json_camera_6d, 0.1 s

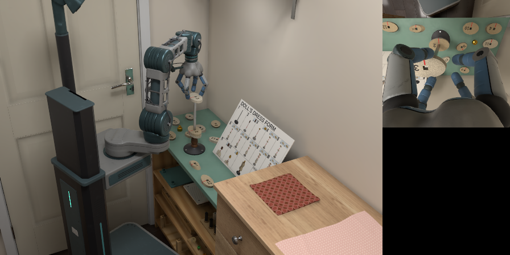R 0 -169 2267, 0 87 50, 33 -47 82, 57, tips 0 -47 157, 30 0 153, 0 29 153, -48 0 157. Base. Camera 1300, 0 -86 -50
{"arm": {"position": [0.000, -0.169, 2.267], "rotation": [-0.944, -0.165, 0.285, 0.329, -0.470, 0.819], "gripper": 0.057, "thumb": [0.000, -0.047, 0.157], "index": [0.030, 0.000, 0.153], "middle": [0.000, 0.029, 0.153], "ring": [-0.048, 0.000, 0.157]}, "base": [0.000, 0.000, 0.000]}

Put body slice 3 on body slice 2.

{"arm": {"position": [-0.003, -0.172, 2.277], "rotation": [-0.945, -0.166, 0.283, 0.328, -0.477, 0.815], "gripper": 0.043, "thumb": [0.000, -0.036, 0.154], "index": [0.029, 0.000, 0.153], "middle": [0.000, 0.029, 0.153], "ring": [-0.029, 0.000, 0.153]}, "base": [0.000, 0.000, 0.000]}
